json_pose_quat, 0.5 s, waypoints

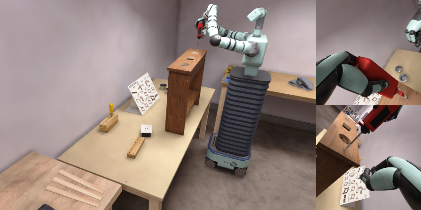R 488 -62 1347, 13 24 -96, 45 85 28, 0, tips 29 54 86, 17 35 54, 5 34 53. L 476 121 1469, 5 -9 -100, -92 38 -8, 31, tips 31 -16 103, 15 -63 105, 2 -57 104. Base. Camera 114 2157 1787, 29 -83 -47, -93 -35 4
{"right": {"position": [0.488, -0.062, 1.347], "rotation": [0.034, 0.242, 0.960, 0.136], "gripper": 0.000, "thumb": [0.029, 0.054, 0.086], "index": [0.017, 0.035, 0.054], "middle": [0.005, 0.034, 0.053]}, "left": {"position": [0.476, 0.121, 1.469], "rotation": [0.004, 0.556, -0.830, 0.049], "gripper": 0.031, "thumb": [0.031, -0.016, 0.103], "index": [0.015, -0.063, 0.105], "middle": [0.002, -0.057, 0.104]}, "base": [0.000, 0.000, 0.000]}

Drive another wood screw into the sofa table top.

{"right": {"position": [0.488, -0.063, 1.347], "thumb": [0.029, 0.055, 0.085], "middle": [0.005, 0.033, 0.054]}, "left": {"position": [0.475, 0.121, 1.467], "gripper": 0.016, "thumb": [0.028, -0.042, 0.096], "index": [0.016, -0.049, 0.102], "middle": [0.003, -0.052, 0.103]}}
